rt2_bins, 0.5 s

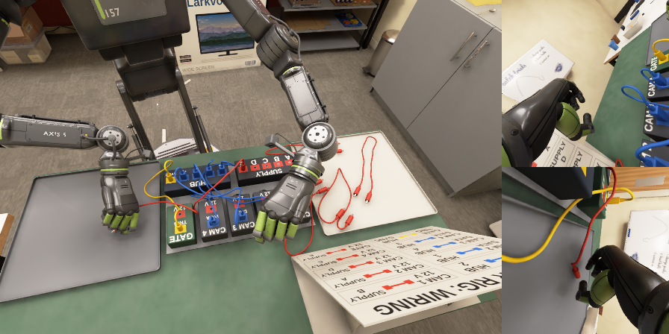R 477 -239 26, 26 -67 -69, 93 37 -1, 14, tips 17 27 107, 17 67 108, 6 43 75, -10 40 66, -22 39 60. L 704 74 147, 41 -35 -84, -29 82 -49, 13, tips 17 -27 107, 17 -67 108, 6 -43 75, -10 -40 66, -21 -39 60. Base. Camera 812 -51 625, -48 29 -82, 46 89 5

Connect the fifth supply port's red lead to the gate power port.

0 128 129 113 119 124 129 218 128 128 128 128 128 128 128 128 128 128 128 128 128 128 128 128 128 128 128 128 128 220 128 128 128 128 128 128 128 128 128 128 128 128 128 128 128 128 128 128
